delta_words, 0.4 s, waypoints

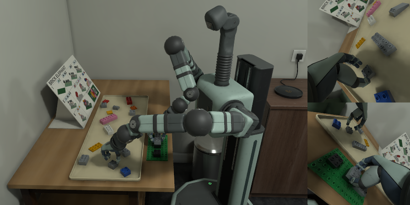R 18 758 1036, 0 100 -1, -100 0 4, 26, tips 13 20 104, 20 58 105, 5 59 105, -8 36 47. L -176 760 898, 0 100 0, 82 0 -57, 42, tips 13 -12 105, 20 -67 106, 5 -67 106, -8 -34 55. Base. Camera 1586, 0 48 88, 100 0 0

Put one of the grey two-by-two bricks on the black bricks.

R right 2 down 5 close 15t503528489i498485496m499487495r500500500 L right 0 close 1t500500500i500500500m500500500r500500499 B500500500
